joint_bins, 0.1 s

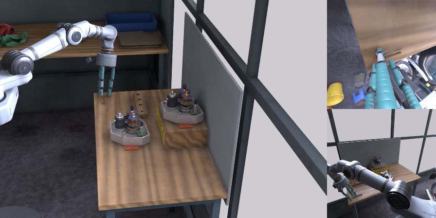R joints -38 0 70 43 -44 106 -30, 543 306 22, -15 -35 -92, 61 -76 20, 44. Torso joints 760. Base. Camera 519 -1633 1020, 15 86 -49, 99 -16 2

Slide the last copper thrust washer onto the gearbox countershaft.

128 128 128 128 128 128 128 50 128 128 128 128
